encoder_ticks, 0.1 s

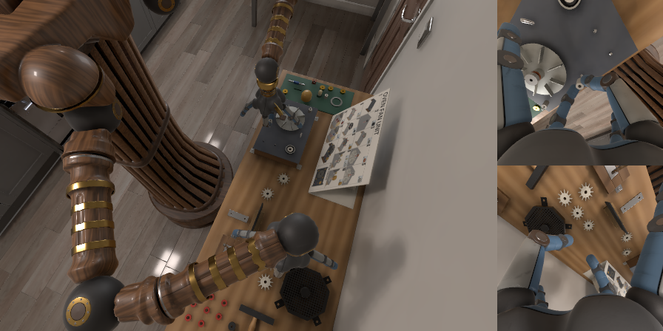R joints 70 86 -84 107 88 -96 -48, 632 -437 1136, 0 0 -100, 10 99 0, 44, tips 0 -32 179, 146 0 157, 0 32 179, -146 0 157. L joints 39 95 -112 132 -108 70 0, 501 101 993, 10 -1 -99, -10 -99 0, 11, tips 0 15 179, 129 0 170, 0 -15 179, -127 0 171. Torso joints 425. Base. Camera 564 -538 1938, -10 39 -91, 98 22 -2
2846,3027,1088,3265,3046,953,1505,44,0,-32,179,146,0,157,0,32,179,-146,0,157,2494,3125,770,3546,817,2844,2047,11,0,15,179,129,0,170,0,-15,179,-127,0,171,425,0,0,2048

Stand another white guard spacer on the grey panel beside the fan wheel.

2846,3027,1088,3265,3046,953,1505,44,0,-31,179,146,0,157,0,31,179,-146,0,157,2493,3120,762,3544,808,2842,2049,0,0,10,176,129,0,171,0,-8,176,-127,0,171,425,0,0,2048
